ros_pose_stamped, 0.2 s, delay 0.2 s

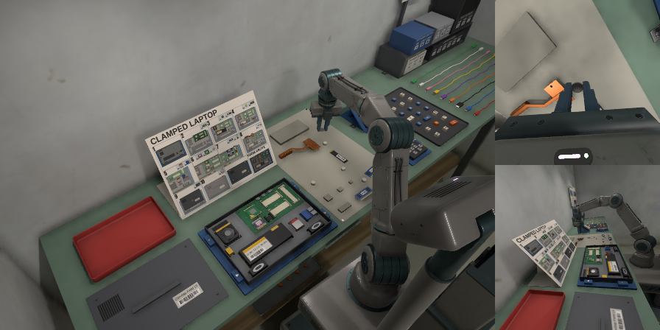R 593 -229 65, 0 -1 -100, -50 -87 0, 18. Base. Camera -131 597 986, 58 -37 -73, -56 -83 -2
pose: {position: {x: 0.5929, y: -0.2292, z: 0.0648}, orientation: {x: 0.966, y: -0.260, z: 0.003, w: 0.003}}
gripper: {position: 0.0179}
base: {forward: 0.0000, left: 0.0000, turn_left: 0.000}

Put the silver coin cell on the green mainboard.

pose: {position: {x: 0.5481, y: -0.1377, z: 0.0737}, orientation: {x: 0.944, y: -0.329, z: 0.000, w: 0.001}}
gripper: {position: 0.0002}
